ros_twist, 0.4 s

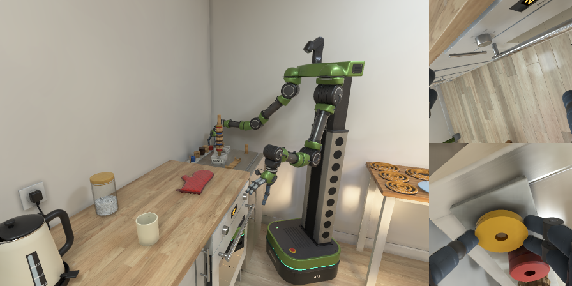R 630 -630 885, 25 19 -95, -62 78 0, 45, tips 0 -31 145, 12 32 147, -12 31 146. L 583 463 935, 61 29 -74, -66 -32 -68, 126, tips 0 75 145, 12 -74 147, -12 -74 147. Base. Camera 967 1431 1513, -17 -95 -28, -98 18 -1

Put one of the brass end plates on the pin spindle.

right_twist: {linear: {x: 0.001, y: 0.002, z: 0.019}, angular: {x: 0.00, y: 0.00, z: 0.00}}
right_gripper: {position: 0.030}
right_thumb: {thumb_x: 0.000, thumb_y: 0.000, thumb_z: 0.000}
right_index: {index_x: 0.000, index_y: 0.000, index_z: 0.000}
right_middle: {middle_x: 0.000, middle_y: 0.000, middle_z: 0.000}
left_twist: {linear: {x: 0.000, y: 0.000, z: 0.000}, angular: {x: 0.00, y: 0.00, z: 0.00}}
left_gripper: {position: 0.126}
left_thumb: {thumb_x: 0.000, thumb_y: 0.000, thumb_z: 0.000}
left_index: {index_x: 0.000, index_y: 0.000, index_z: 0.000}
left_middle: {middle_x: 0.000, middle_y: 0.000, middle_z: 0.000}
cmd_vel: {linear: {x: 0.000, y: 0.000}, angular: {z: 0.000}}
